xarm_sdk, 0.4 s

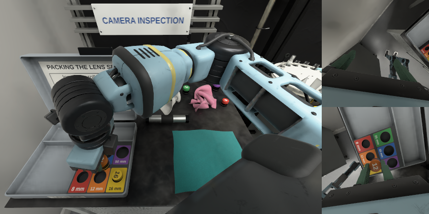R 412 23 111, 11 16 -98, 82 -57 0, 32. L 400 474 282, 0 0 -100, 0 -100 0, 110. Base. Head -30 45. Camera 202 -40 458, 61 -35 -71, -50 -87 0
right.set_servo_cartesian([412.0, 22.9, 111.4, 179.9, -11.2, 55.5])
right.set_gripper_position(244)
left.set_servo_cartesian([399.5, 473.6, 282.5, -179.9, 0.0, 0.1])
left.set_gripper_position(850)
base.move(0.0, 0.0, 0.0)
head.move(-29.9, 45.0)

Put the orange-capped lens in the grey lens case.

right.set_servo_cartesian([405.9, 47.3, 86.4, 179.9, -11.4, 55.5])
right.set_gripper_position(208)
left.set_servo_cartesian([399.5, 473.5, 282.9, -180.0, 0.0, 0.1])
base.move(0.0, -0.1, 0.0)
